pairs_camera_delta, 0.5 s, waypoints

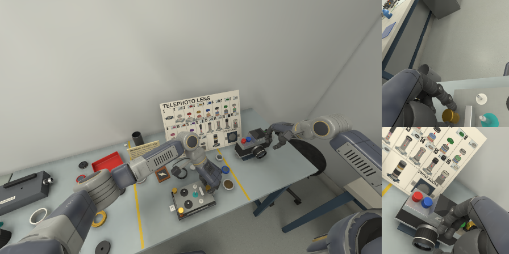R 345 69 651, 0 70 71, -28 -68 68, 21, tips 14 29 124, 23 64 125, 7 65 125, -10 40 66, -21 39 60. L 71 250 634, 0 71 71, -81 -42 42, 4, tips 8 -32 126, 25 -57 126, 6 -45 71, -10 -42 63, -21 -40 57. Base. Camera 702, 0 -71 -71

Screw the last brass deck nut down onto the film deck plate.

R: position x=+0 y=+0 z=+0 thumb thumb_x=+0 thumb_y=+0 thumb_z=+0 index index_x=+0 index_y=+0 index_z=+1 middle middle_x=+0 middle_y=+0 middle_z=+0 ring ring_x=+0 ring_y=+0 ring_z=+0 little little_x=+0 little_y=+1 little_z=-1 | L: position x=+1 y=+0 z=+0 rotation rx=+0.0 ry=+0.1 rz=+0.0 grip=+2 thumb thumb_x=-4 thumb_y=+2 thumb_z=+0 index index_x=+3 index_y=-4 index_z=+0 middle middle_x=+0 middle_y=+0 middle_z=-1 ring ring_x=+0 ring_y=+0 ring_z=+0 little little_x=+0 little_y=+0 little_z=+0 | base forward=+0 left=+0 turn_left=+0.0
